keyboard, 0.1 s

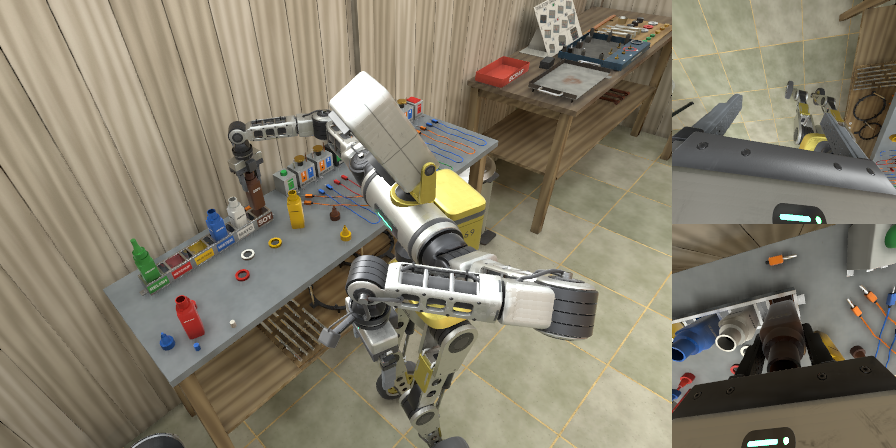R -386 921 1317, 1 100 0, 73 -1 68, 49. L 2 735 472, 0 100 0, -39 0 92, 110. Base. Camera 1095, -6 65 76, 100 9 0

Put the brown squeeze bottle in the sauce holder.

R> f3 x6
